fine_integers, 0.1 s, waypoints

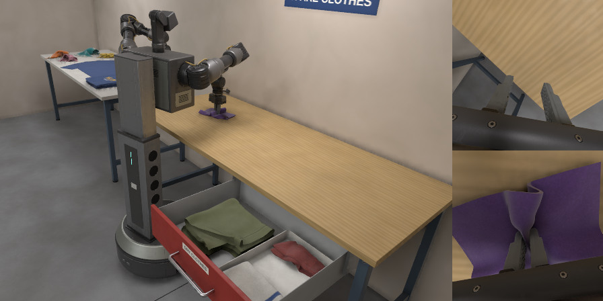R 504 -36 196, 1 0 -100, 0 -100 0, 9. L 424 324 359, 20 0 -98, -94 -27 -20, 45. Base. Camera -1178 -1366 968, 72 53 -44, 61 -79 4
50445,-3622,19566,31399,-75,124,917,42352,32369,35872,-23966,18146,-2427,4456,0,0,0

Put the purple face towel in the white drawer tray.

50307,-3742,20559,31430,19,-63,492,42467,32350,35848,-24016,18166,-2496,4456,79,0,-1
